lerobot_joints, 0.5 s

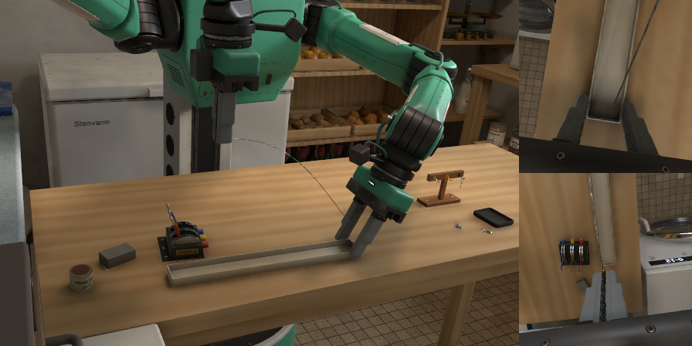R joints 122 43 -118 83 -67 88 -51, 657 -321 230, -1 0 -100, 100 -9 -1, 3. L joints 80 8 -86 61 -81 71 -50, 693 -89 20, -7 -42 -90, -99 16 0, 39. Torso joints 572. Camera 1277 -643 473, -78 49 -39, 50 86 7
{"right_j1.pos": 122.2, "right_j2.pos": 42.7, "right_j3.pos": -118.4, "right_j4.pos": 82.6, "right_j5.pos": -66.6, "right_j6.pos": 88.3, "right_j7.pos": -51.3, "right_grip.pos": 3, "left_j1.pos": 80.5, "left_j2.pos": 7.6, "left_j3.pos": -85.5, "left_j4.pos": 60.7, "left_j5.pos": -80.9, "left_j6.pos": 70.8, "left_j7.pos": -49.8, "left_grip.pos": 36, "t1.pos": 571.5}

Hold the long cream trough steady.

{"right_j1.pos": 121.6, "right_j2.pos": 43.6, "right_j3.pos": -118.7, "right_j4.pos": 83.0, "right_j5.pos": -67.2, "right_j6.pos": 87.8, "right_j7.pos": -51.2, "right_grip.pos": 0, "left_j1.pos": 80.4, "left_j2.pos": 7.6, "left_j3.pos": -85.5, "left_j4.pos": 60.7, "left_j5.pos": -80.8, "left_j6.pos": 70.7, "left_j7.pos": -49.9, "left_grip.pos": 30, "t1.pos": 571.4}
